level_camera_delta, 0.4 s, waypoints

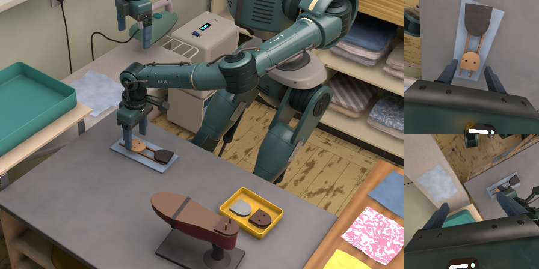R -139 850 1444, 0 100 0, 65 0 -76, 110. L -120 1078 1264, 1 100 0, -49 0 -87, 62. Camera 1132, 4 64 77, 100 -6 0

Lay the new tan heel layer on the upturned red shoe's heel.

L499524505499501500500
